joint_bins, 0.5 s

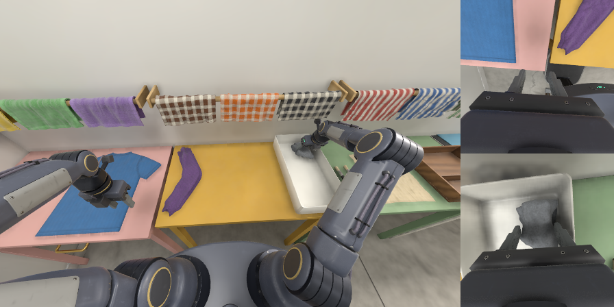R joints 27 45 2 67 -13 38 -21, 627 -459 61, 41 -1 -91, -1 -100 0, 70. L joints -1 -7 -21 121 -25 61 -8, 290 359 172, -1 1 -100, 0 -100 -1, 48. Torso joints 480. Base. Head -3 49. Camera 51 -5 691, 66 -3 -75, -5 -100 0

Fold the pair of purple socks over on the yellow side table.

122 99 129 145 127 149 127 162 128 128 128 128 128 128 128 112 128 128 128 128 128 128
